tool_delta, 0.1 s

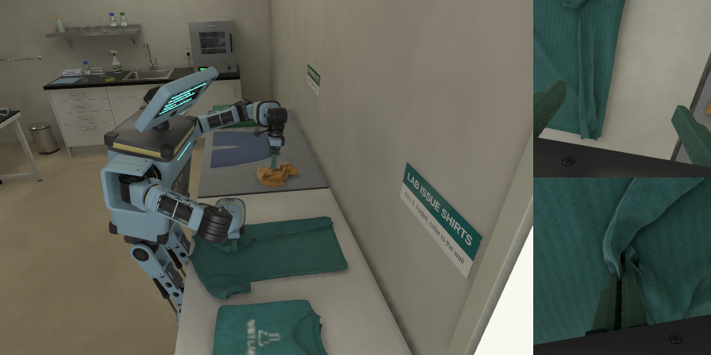R -172 1007 1148, -4 100 4, -11 -5 99, 3. L 2 697 1364, -13 99 -3, -9 1 100, 110. Base. Camera 1042, -2 50 87, 100 3 0

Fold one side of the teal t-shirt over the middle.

R501500498500500502501 L500500500 B500500500
